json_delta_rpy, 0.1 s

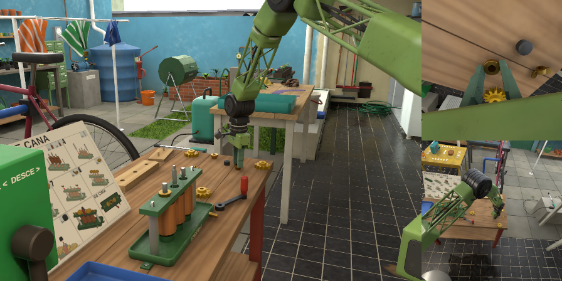R 936 -243 15, 0 0 -100, 92 -39 0, 31. Base. Camera 26 750 524, 70 -65 -29, -68 -73 0

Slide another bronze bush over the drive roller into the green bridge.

{"arm": {"position": {"x": 0.0, "y": 0.5, "z": 2.6}, "grip": 0.00}}
